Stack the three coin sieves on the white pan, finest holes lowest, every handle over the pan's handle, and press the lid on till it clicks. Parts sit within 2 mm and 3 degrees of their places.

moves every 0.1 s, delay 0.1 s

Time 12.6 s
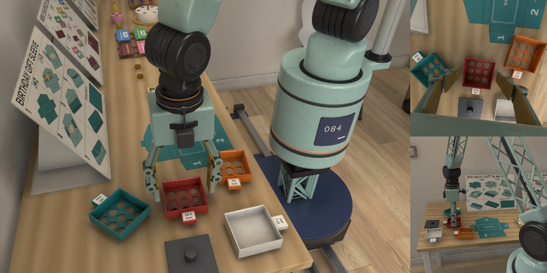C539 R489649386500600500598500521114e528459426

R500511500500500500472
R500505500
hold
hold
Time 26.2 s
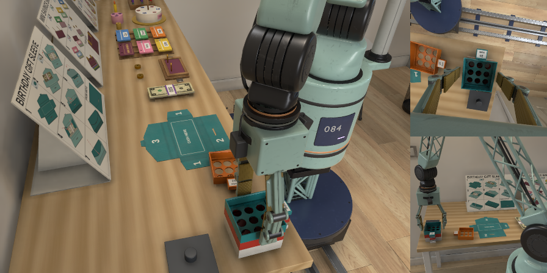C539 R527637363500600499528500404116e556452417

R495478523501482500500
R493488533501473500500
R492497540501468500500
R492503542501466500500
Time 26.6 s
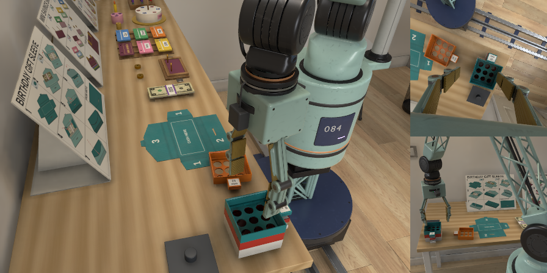C539 R525628372500600500552500415116e558445428

R492505543501466500500
R491508542501466500500
R491510542502466500497
R492513542502466501500
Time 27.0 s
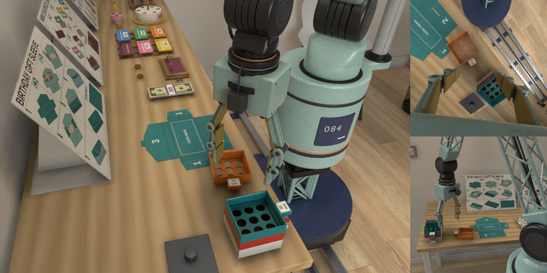C539 R521630390500600498587499452116e555442437

R492516540502468501500
R492519538501470501500
R494521529502476501500
R497521518502486501500
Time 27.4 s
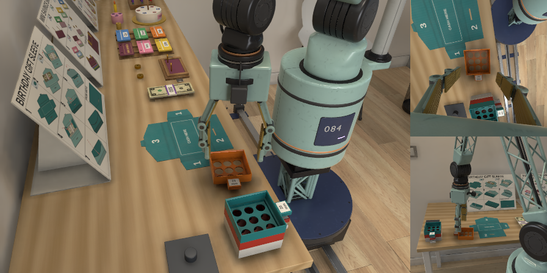C539 R518637407501600498600499499113e547443441

R499518509502494501500
R499512503
R500506500
hold
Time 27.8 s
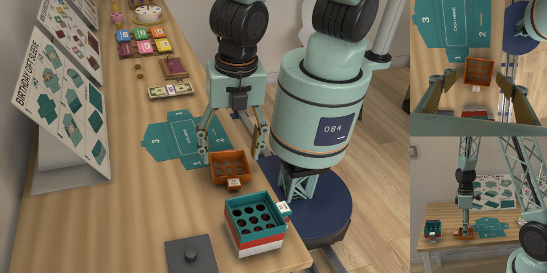C539 R517644413500600500599500512113e541447438

R500501500500499500500
hold
hold
hold
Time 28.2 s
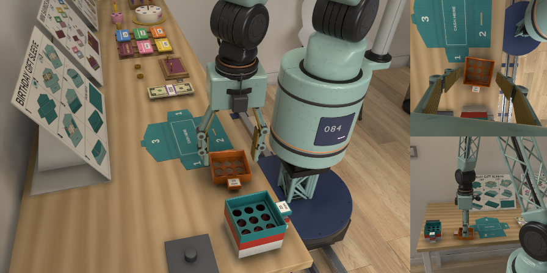C539 R517645413500600500599500513113e541447437

R500505500
R500511500
R499515500
R500515501
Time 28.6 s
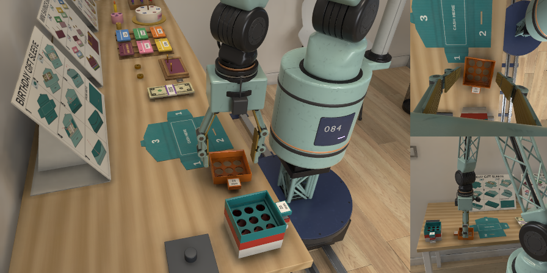C539 R517647412500600500599500513113e539449436

R500512500
R500508500500501500473
R500504500
R500502500
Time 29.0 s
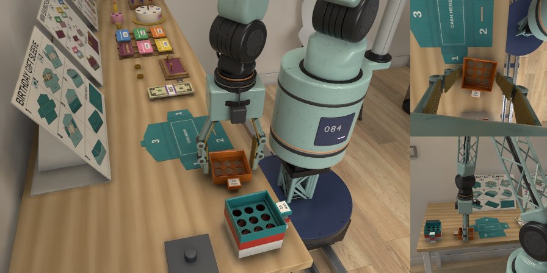C539 R517652413500600500599500513113e535453432

hold
hold
hold
R500498500
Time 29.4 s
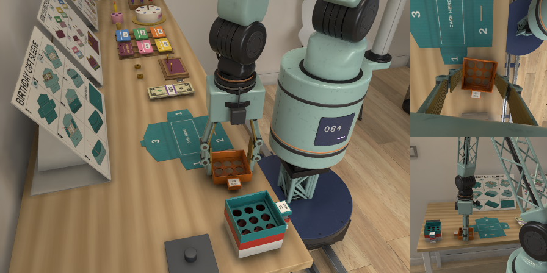C539 R517653413500600500599500512095e535453431

R500488500
R500475500500499501500
R501461497500496500500
R502455492500492500500
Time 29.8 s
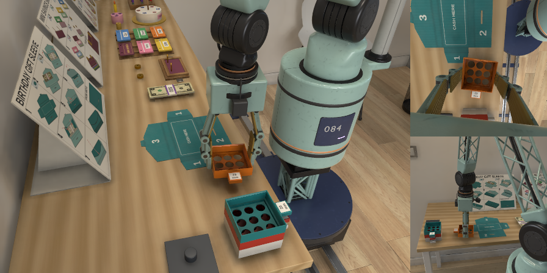C539 R517643412499600500599501515095e542446439

R504461481501482499500
R505473470501472499500
R506484464501466499500
R507489464500464499500
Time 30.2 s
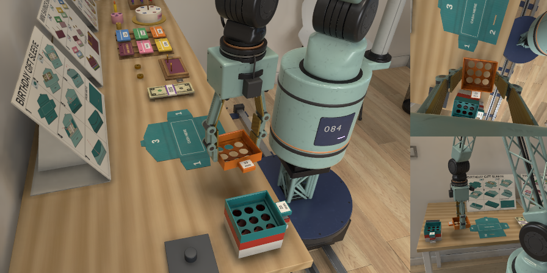C539 R519630403500600501590500544095e552440443

R507493463498465499500
R507495463498465499500
R508497463498464499500
R507499463498464499500
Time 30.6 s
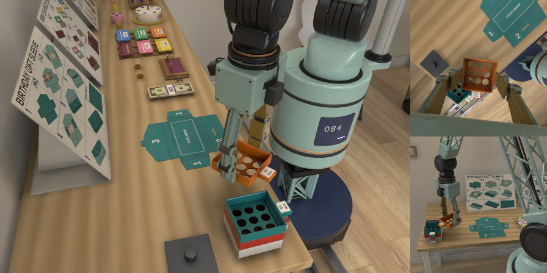C539 R522627388500600502554499584095e556441438

R507500464498465499500
R507500464498465499500
R507502466499467500500
R506504469499470500500
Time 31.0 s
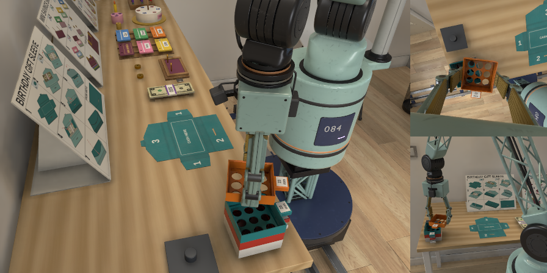C539 R525627372500600501504499600095e558445430

R505506476498477499500
R503506484498485499500
R501506491498492500500
R500504497499497500500
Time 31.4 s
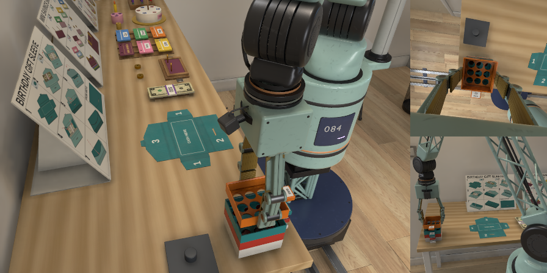C539 R526629363500600501473499596095e559448423

R500503500
hold
R500501500
hold
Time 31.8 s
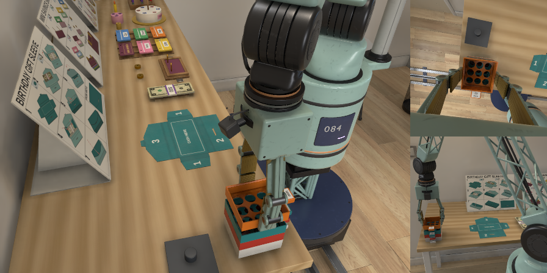C539 R527631363500600500472500596095e559449422

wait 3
R500502500
R500504500
R500505500
R500505500
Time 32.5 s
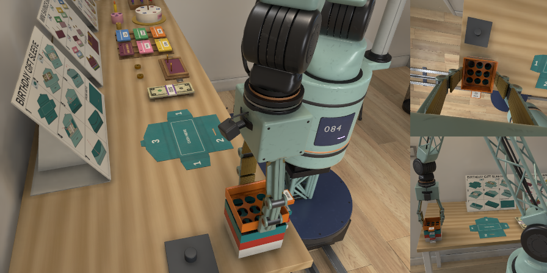C539 R527632363500600500472500596095e558449421

R500505500
R500505500
R500503501
R500502500
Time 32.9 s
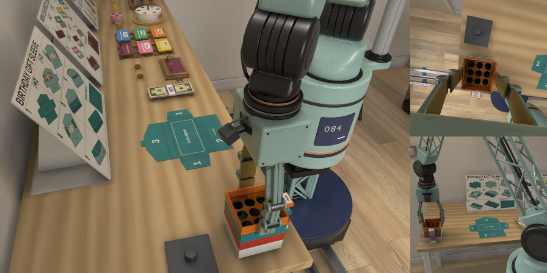C539 R527634363500600501472499596095e557451419

R500501500
hold
hold
R500501500500500500521
hold
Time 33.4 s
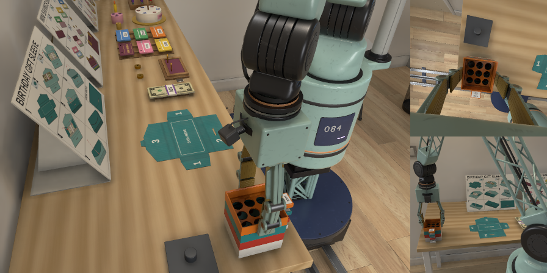C539 R527634363500600500472499596095e557451419

hold
R500500500
R500498500
R500489500
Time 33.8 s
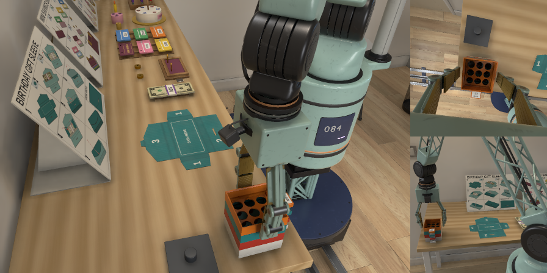C539 R527634363500600501472499596116e557451419

R498479499
R488474495
R476477489500500500460
R462487482500500499460
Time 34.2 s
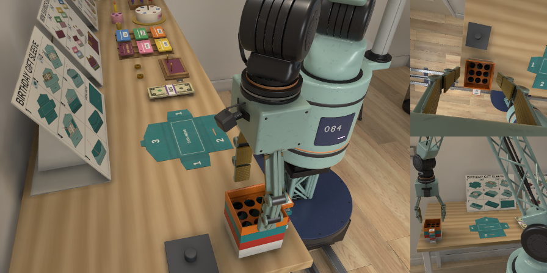C539 R523626361499600500472500596116e559448424

R452498477500500499460
R448513476500500500460
R452522478500500501460
R463533483500500501469
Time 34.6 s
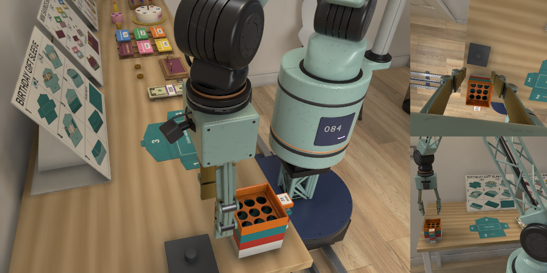C539 R504626352501600501472500596073e549454420

R474539488
R487535494
R495526498498500503500
R500516500
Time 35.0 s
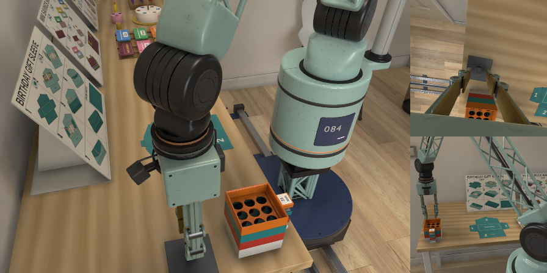C539 R494641348502600501472499596049e537467409

R500509500
R500504500
hold
hold
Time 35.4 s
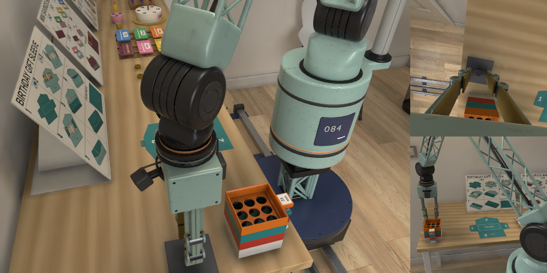C539 R494644348500600500472500596049e536467408

hold
R500509500
R500516500
R500518500
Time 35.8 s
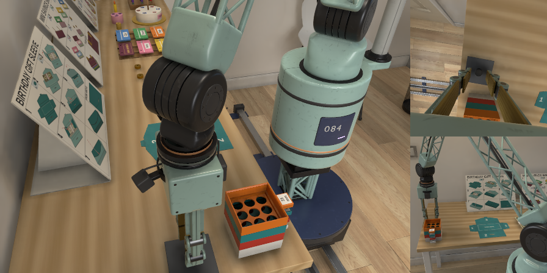C539 R494647348500600500472500596049e535469406

R501513501500500500466
R500507500
hold
R500500500
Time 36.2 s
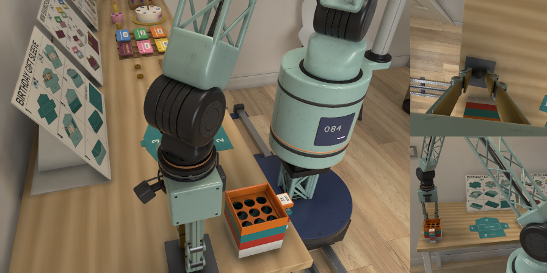C539 R494651348500600500472500596038e534471405

hold
hold
R500499500
R500490500
R500478500
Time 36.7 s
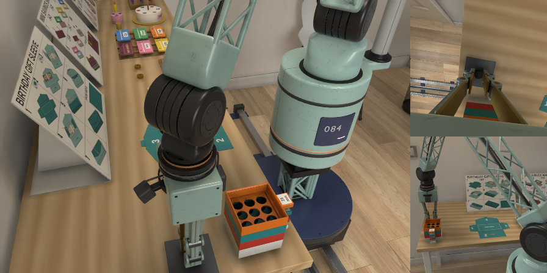C539 R494651348500600500472500596024e534471405

R500461500
R500451500
R502446501
R506450503
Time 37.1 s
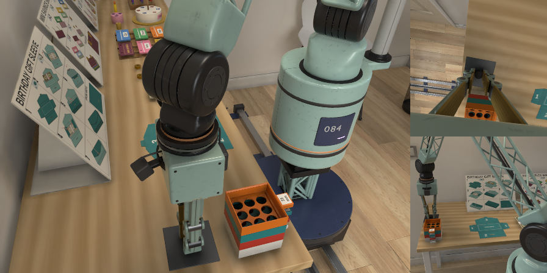C539 R494633348499600499472501596024e541460415

R519460509501499499500
R533473515501498499500
R545486520501498500500
R550496523501498499500
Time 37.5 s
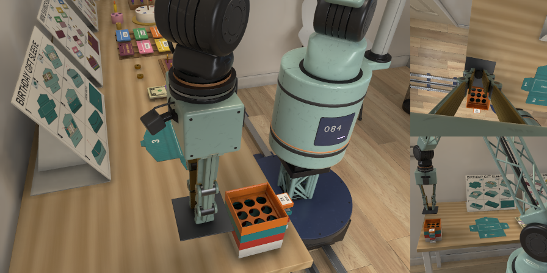C539 R502619351499600499471501596024e549452422

R548503522501497498500
R541508520
R529510515502498498500
R518510509
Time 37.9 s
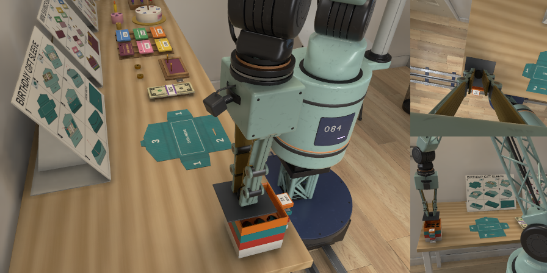C539 R523619361498600499468501595024e562444428

R509508504
R503506501
R500503500
hold
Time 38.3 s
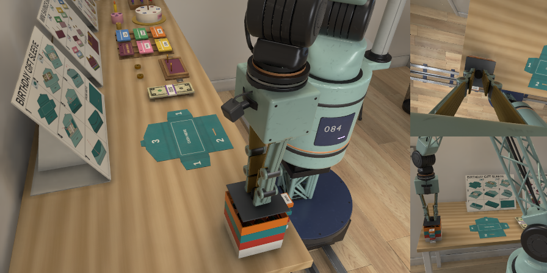C539 R527622363500600500467500594024e562445427

R500500500
hold
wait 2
R500502501
R500505501
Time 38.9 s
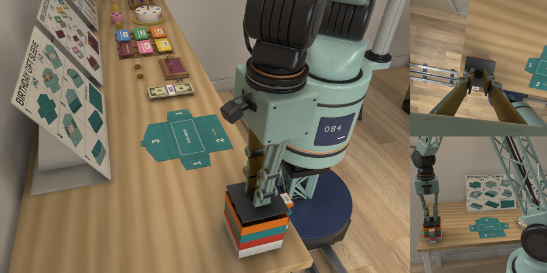C539 R527623363500600500467500594024e561445426

R500506500
R500506500
R500506500
R500506500
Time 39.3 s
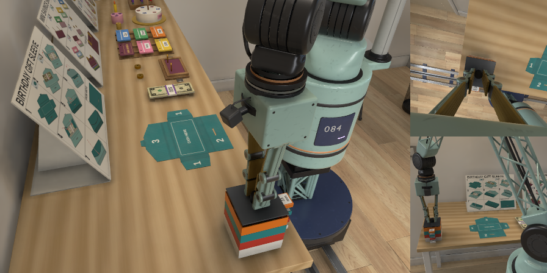C539 R526625363500600500467500594024e560446425

R500506500
R500507500
R500510500
R500511500
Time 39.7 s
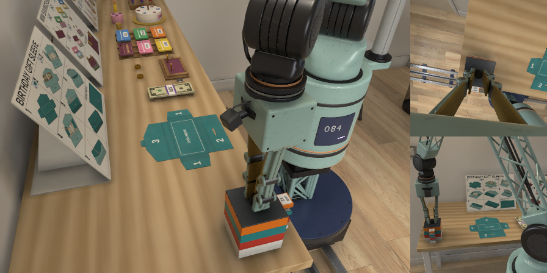C539 R526626363500600500467500594024e560447424

R500512500
R500510500
R500506500
R500501500
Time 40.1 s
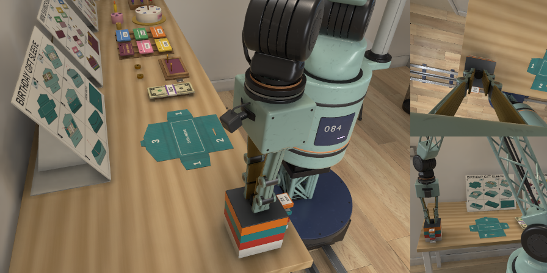C539 R526627363500600500467500594024e560447424

R500497500
R500494500
R500494500
hold
hold
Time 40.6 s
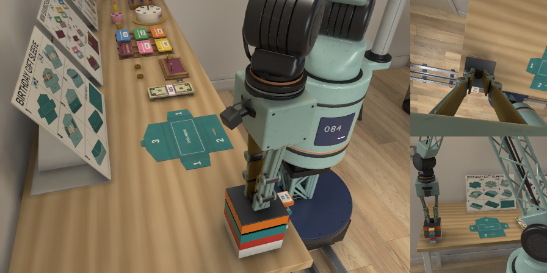C539 R526625363500600500467500594024e560446425

R500504500
R500507500500500500525
hold
R500501500
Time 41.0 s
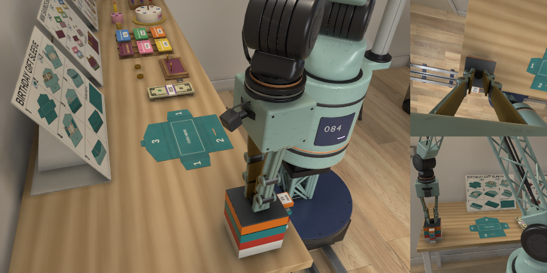C539 R526627363500600500467500594031e560447424

hold
R500500500
R500494500
R500485500500500500510
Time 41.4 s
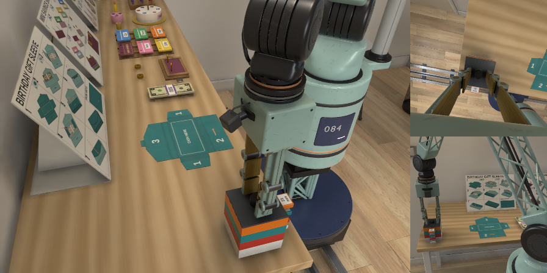C539 R526627363500600500467500594049e560447424

R501472501
R503464504500500500526
R506461511
R509464517500500500515
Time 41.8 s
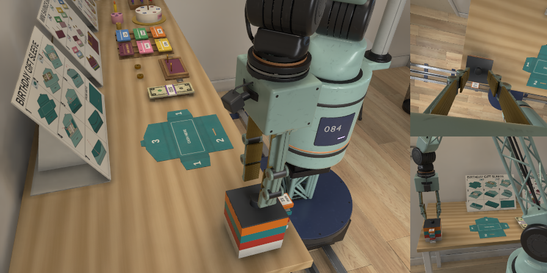C539 R527616364500600500467500594065e564442431

R510469520
R510475518501500499500
R508483514
R505489510
